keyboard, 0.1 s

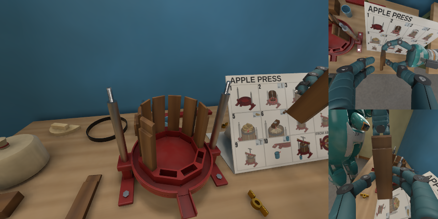R 311 81 215, -96 18 -20, -24 -30 92, 31, tips 0 -24 144, 12 25 146, -12 25 146. L 292 -7 182, 11 94 34, 96 -18 21, 38, tips 0 28 146, 12 -27 147, -12 -27 147. Base. Head 0 28. Camera 344, 0 47 88, 100 0 0

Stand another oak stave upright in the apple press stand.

R> x14 L> d1 f9 w3 x11 thumb 0 -2 0 index 0 1 0 middle 0 1 0
